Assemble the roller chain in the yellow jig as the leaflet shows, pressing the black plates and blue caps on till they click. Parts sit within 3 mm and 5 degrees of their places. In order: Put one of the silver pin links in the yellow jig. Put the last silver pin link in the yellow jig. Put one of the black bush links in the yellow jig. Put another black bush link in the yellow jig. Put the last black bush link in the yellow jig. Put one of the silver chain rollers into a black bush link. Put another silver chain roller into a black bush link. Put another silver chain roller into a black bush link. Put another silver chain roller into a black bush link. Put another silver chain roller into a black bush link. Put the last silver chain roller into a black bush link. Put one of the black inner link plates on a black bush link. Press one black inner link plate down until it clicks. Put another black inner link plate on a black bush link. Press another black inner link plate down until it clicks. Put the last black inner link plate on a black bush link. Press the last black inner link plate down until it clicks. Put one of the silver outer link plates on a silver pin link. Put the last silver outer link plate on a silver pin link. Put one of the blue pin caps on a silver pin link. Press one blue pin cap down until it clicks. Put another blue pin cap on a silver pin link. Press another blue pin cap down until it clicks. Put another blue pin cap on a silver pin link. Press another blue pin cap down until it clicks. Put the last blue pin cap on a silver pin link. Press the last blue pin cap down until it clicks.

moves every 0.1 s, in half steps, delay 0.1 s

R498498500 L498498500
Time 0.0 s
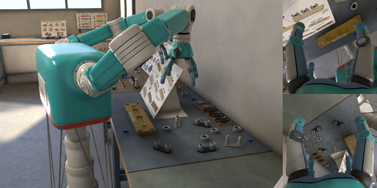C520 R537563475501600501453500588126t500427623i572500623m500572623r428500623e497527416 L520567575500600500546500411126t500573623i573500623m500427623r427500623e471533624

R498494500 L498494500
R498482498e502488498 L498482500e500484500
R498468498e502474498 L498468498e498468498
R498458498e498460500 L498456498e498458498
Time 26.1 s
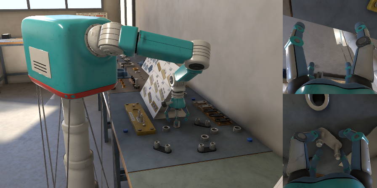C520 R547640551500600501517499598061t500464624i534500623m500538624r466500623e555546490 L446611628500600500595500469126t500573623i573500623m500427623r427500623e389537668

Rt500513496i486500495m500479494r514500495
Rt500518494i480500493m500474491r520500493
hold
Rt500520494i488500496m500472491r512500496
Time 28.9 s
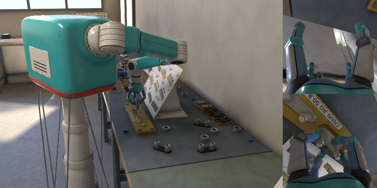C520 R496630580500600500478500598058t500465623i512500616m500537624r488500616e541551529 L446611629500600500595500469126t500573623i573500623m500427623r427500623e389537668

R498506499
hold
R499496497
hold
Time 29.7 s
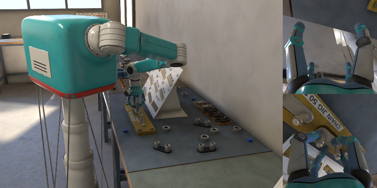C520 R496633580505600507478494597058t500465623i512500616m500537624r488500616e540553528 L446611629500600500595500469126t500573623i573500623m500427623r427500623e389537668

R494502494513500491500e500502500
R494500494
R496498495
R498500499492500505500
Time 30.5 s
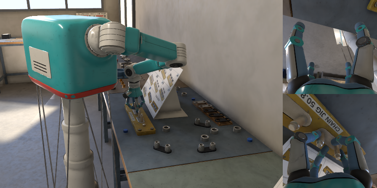C520 R495635579504600505479496598058t500465623i512500616m500537624r488500616e540554529 L446611629500600500595500469126t500573623i573500623m500427623r427500623e389537668

hold
R498496499500500500500
hold
hold
R498500499
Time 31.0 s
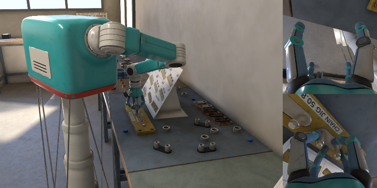C520 R495635580501600502479499598058t500465623i512500616m500537624r488500616e539554529 L446611629500600500595500469126t500573623i573500623m500427623r427500623e389537668

R499504497t500514496m500478493
Rt500505499m500492499
Rt500499500i501500500m500501500r499500500
R498498499t500498500i502500500m500502500r498500500
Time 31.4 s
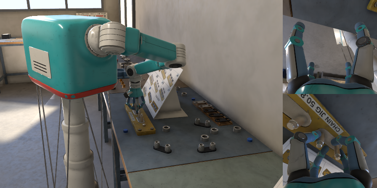C520 R495636580501600502479498598060t500465623i512500616m500538624r488500616e539554529 L446611629500600500595500469126t500573623i573500623m500427623r427500623e389537668

Rt500497500i504500501m500503500r496500501
Rt500496500i505500501m500503500r495500501
Rt500489500i523500505m500510500r477500505
Rt500492500i525500506m500507500r475500506
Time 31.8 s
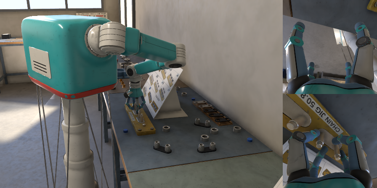C520 R495636580501600502479499598067t500461623i516500617m500541624r484500617e539554529 L446611628500600500595500469126t500573623i573500623m500427623r427500623e389537668

Rt500496500i523500505m500503500r477500505
Ri514500502m500498499r486500502
R498492499
R498470499i504500500r496500500
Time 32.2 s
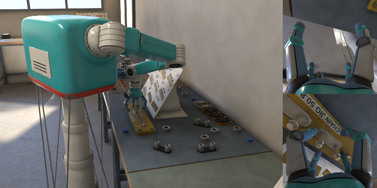C520 R495636580501600502479499598077t500455623i541500623m500545624r459500623e539554529 L446611628500600500595500469126t500573623i573500623m500427623r427500623e389537668

R503444495500498500500
R514436471500488500500i502500500r498500500
R525444442500476500500t500497500i505500500m500504500r495500500
R536466418500468500500t500495500i506500500m500506500r494500500
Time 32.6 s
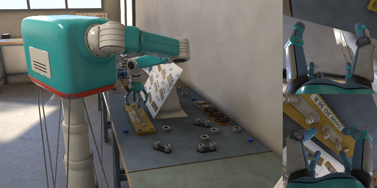C520 R497625576501600502472498596076t500455623i543500623m500544623r457500623e543548527 L446611629500600500595500469126t500573623i573500623m500427623r427500623e389537668

R545488405497462501500e541464422
R550496401497458501500e538464412
R551498402500458500500i502500500r498500500e533462405
R554498406500458500500e524464404
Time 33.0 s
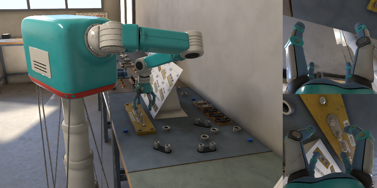C520 R508623556501600502446499584086t500451623i549500623m500549623r451500623e552540510 L446611629500600500595500469126t500573623i573500623m500427623r427500623e389537668

R561496409497458501500
R567498415497458501500
R571498415500458500500
R575498417500458500500
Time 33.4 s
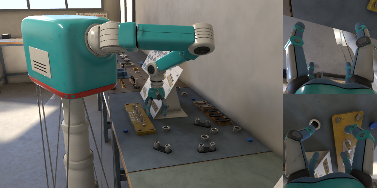C520 R522623536500600501422499563086t500450623i549500623m500550623r451500623e556531488 L446611629500600500595500469126t500573623i573500623m500427623r427500623e389537668

R575498420497456501500
R576498423497456501500
R576496423500458500500
R577496421500458500500
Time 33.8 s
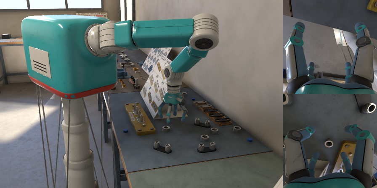C520 R540623519499600501406499535086t500450623i549500623m500550623r451500623e554523468 L446611629500600500595500469126t500573623i573500623m500427623r427500623e389537668

R575498420498456499500
R575498420498456499500
R577500421500458500500e479484463
R572510425500460500500
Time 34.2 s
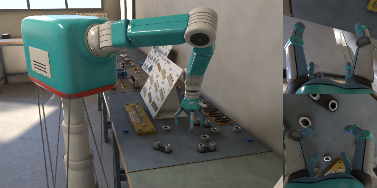C520 R557623502500600501400500504086t500450623i549500623m500550623r451500623e548518454 L446611628500600500595500469126t500573623i573500623m500427623r427500623e389537668

R565520433498462499500
R545534448498472499500
R527540470500482500500
R510526488
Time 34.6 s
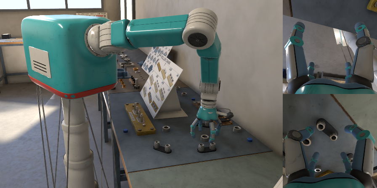C520 R570629490500600500402500481086t500450623i549500623m500550623r451500623e547518450 L446611628500600500595500469126t500573623i573500623m500427623r427500623e389537668

R501508498
hold
hold
R504512505
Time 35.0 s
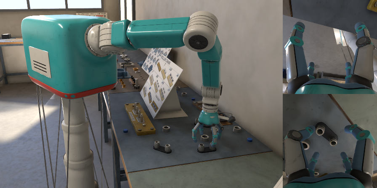C520 R571632489500600500402500479086t500450623i549500623m500550623r451500623e548521451 L446611628500600500595500469126t500573623i573500623m500427623r427500623e389537668

R508528510
R505538508
R501536503
R500522500
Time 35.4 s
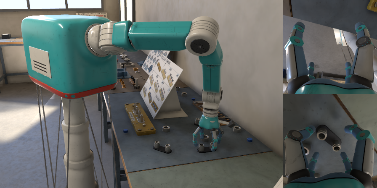C520 R572638491500600500402500479086t500450623i549500623m500550623r451500623e550524455 L446611629500600500595500469126t500573623i573500623m500427623r427500623e389537668

hold
hold
R498496499t500504500i496500500m500496500r504500500
Rt500512500i488500500m500488500r512500500
Ri488500500m500488500r512500500
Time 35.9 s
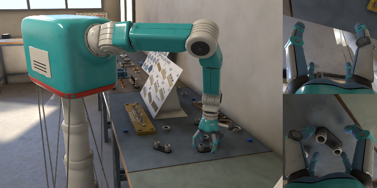C520 R572640491500600500402500479083t500452623i548500623m500548623r452500623e550527456 L446611628500600500595500469126t500573623i573500623m500427623r427500623e389537668

Rt500511500i488500500m500488500r512500500
Rt500501499i495500500m500499500r505500500
Rt500506499i494500499m500491499r506500499
Rt500511497i488500497m500482496r512500497
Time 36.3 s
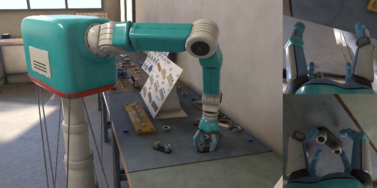C520 R572640491500600500402500479071t500459624i536500623m500543624r464500623e550527456 L446611628500600500595500469126t500573623i573500623m500427623r427500623e389537668

Rt500516496i483500495m500477494r517500495
Ri487500496r513500496
Rt500518496i489500497m500475494r511500497
Ri495500499r505500499
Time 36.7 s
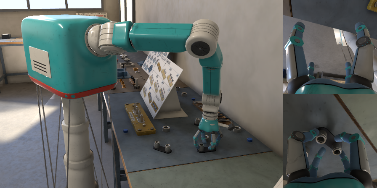C520 R572640491500600500402500479068t500460623i522500619m500541623r478500619e550527456 L446611628500600500595500469126t500573623i573500623m500427623r427500623e389537668

hold
hold
R500468500
R498438503498504499500
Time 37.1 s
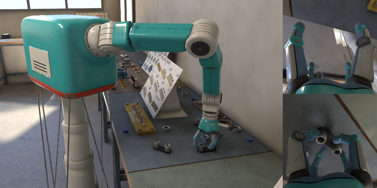C520 R572640491500600500402500479067t500461623i518500618m500541623r482500618e550527456 L446611628500600500595500469126t500573623i573500623m500427623r427500623e389537668

R490416512498516499500e481448474
R475408524500530500500e479450474
R454428549501542498500e488466490
R437460569500548500500
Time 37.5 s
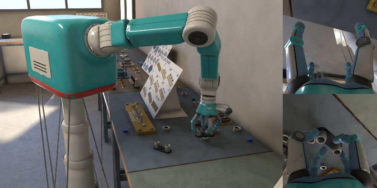C520 R568622495500600500400500495067t500461623i518500618m500541623r482500618e547517451 L446611628500600500595500469126t500573623i573500623m500427623r427500623e389537668

R427482579500548500500
R425494583500546500500
R425498583500544500500
R423498582500544500500
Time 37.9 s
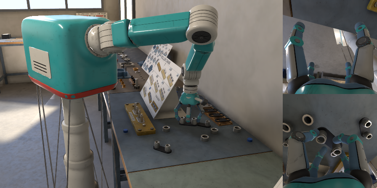C520 R552619512500600500404500529067t500461623i518500618m500541623r482500618e549516457 L446611629500600500595500469126t500573623i573500623m500427623r427500623e389537668

R423498582502544501500e526518581
R423498582502546501500
R425496580500546500500
R425496580500544500500
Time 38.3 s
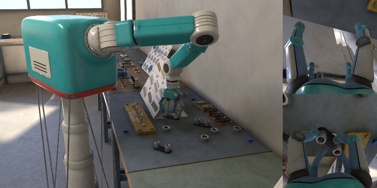C520 R535619530500600500419500559067t500461623i518500618m500541623r482500618e555520474 L446611629500600500595500469126t500573623i573500623m500427623r427500623e389537668

R426496581501544498500
R423496582501544498500
R425498580502544501500e489532602
R423498582502546501500
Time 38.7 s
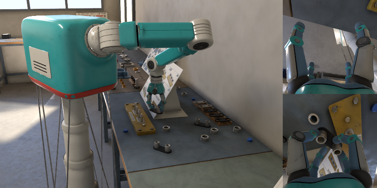C520 R518619547500600500442500582067t500461623i518500618m500541623r482500618e556528495 L446611629500600500595500469126t500573623i573500623m500427623r427500623e389537668

R425496583500544500500
R427498576500542500500
R442510560501534498500
R462518540501522498500
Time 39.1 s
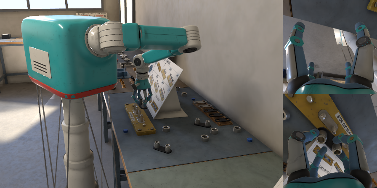C520 R502620564500600500471500596067t500461623i518500618m500541623r482500618e550535516 L446611629500600500595500469126t500573623i573500623m500427623r427500623e389537668

R481514519502512501500
hold
hold
hold
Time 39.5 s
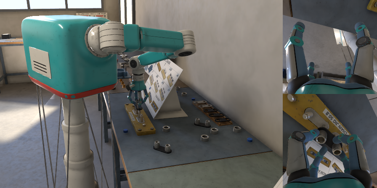C520 R499623568500600500479500598067t500461623i518500618m500541623r482500618e547540523 L446611628500600500595500469126t500573623i573500623m500427623r427500623e389537668

R498506496
R498518496
R498524496
R499526497
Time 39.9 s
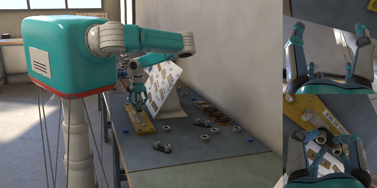C520 R498626568500600500479500598067t500461623i518500618m500541623r482500618e547542522 L446611629500600500595500469126t500573623i573500623m500427623r427500623e389537668

R498526499
R498526499
R498524499
R498522499
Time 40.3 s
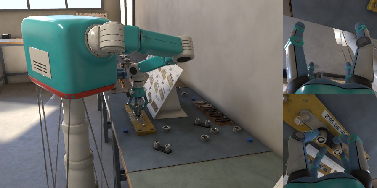C520 R498632567500600500479500598067t500461623i518500618m500541623r482500618e546546523 L446611629500600500595500469126t500573623i573500623m500427623r427500623e389537668

R499512497
hold
hold
hold
R498498499t500513498m500480496
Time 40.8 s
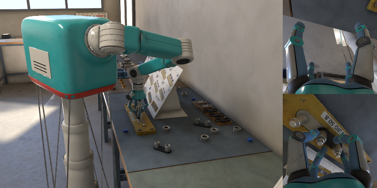C520 R498635567499600500479500598067t500461623i518500618m500541623r482500618e545549523 L446611629500600500595500469126t500573623i573500623m500427623r427500623e389537668

Rt500504499m500493499
Rt500499500i501500500m500501500r499500500
Rt500498500i502500500m500502500r498500500
R498498499498500499500t500497500i504500500m500503500r496500500
Rt500496500i505500501m500504500r495500501
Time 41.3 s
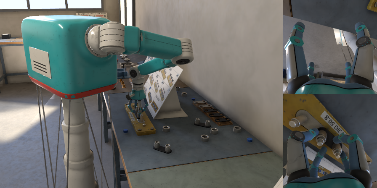C520 R498635567500600500479500598072t500458623i519500618m500544623r481500618e545549523 L446611629500600500595500469126t500573623i573500623m500427623r427500623e389537668

Rt500491500i522500504m500510500r478500504
Rt500494500i523500504m500507500r477500504
Rt500498500i521500503m500503500r479500503
Ri512500501m500497500r488500501
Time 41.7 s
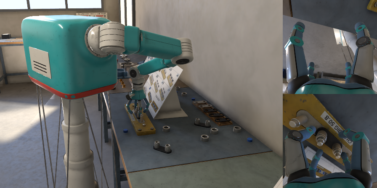C520 R498635567500600499479501598087t500451623i538500622m500551623r463500622e545549523 L446611628500600500595500469126t500573623i573500623m500427623r427500623e389537668

R498492499i507500501r493500501
R500472500e503480502
R500450496e511460498
R508442472500494500500i501500500r499500500
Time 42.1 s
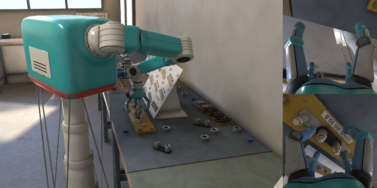C520 R498631567500600500479500598082t500452623i546500623m500548623r454500623e545547523 L446611629500600500595500469126t500573623i573500623m500427623r427500623e389537668

R517448444500486500500t500498500i503500500m500502500r497500500
R525468421500480500500
R531488408500478500500
R537496405500476500500
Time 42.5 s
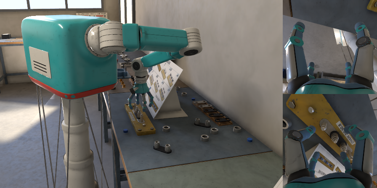C520 R503623554500600500468500595085t500451623i549500623m500549623r451500623e551538514 L446611628500600500595500469126t500573623i573500623m500427623r427500623e389537668

R548498412500474500500
R564498430500470500500
R581498452499470502500
R593498481498472499500e502456453
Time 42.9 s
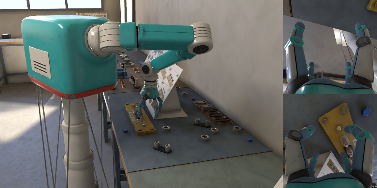C520 R516623537500600500448500586086t500451623i549500623m500550623r451500623e556532494 L446611628500600500595500469126t500573623i573500623m500427623r427500623e389537668

R600500503498474499500
R600504515500474500500
R598508518500474500500
R599508516500476500500
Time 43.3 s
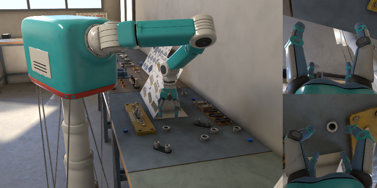C520 R538624539500600500433500574086t500451623i549500623m500550623r451500623e556524486 L446611629500600500595500469126t500573623i573500623m500427623r427500623e389537668

R598508518500476500500
R598510518499474497500
R598510518499474497500
R596510517500476500500
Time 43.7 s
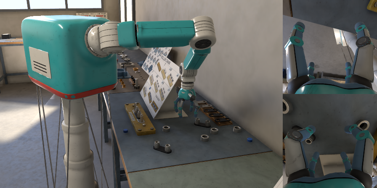C520 R560626543500600500420501561086t500451623i549500623m500550623r451500623e556526487 L446611629500600500595500469126t500573623i573500623m500427623r427500623e389537668

R593510515500476500500
R572518511500480500500
R548524507501488498500e498530525
R521514504501494498500
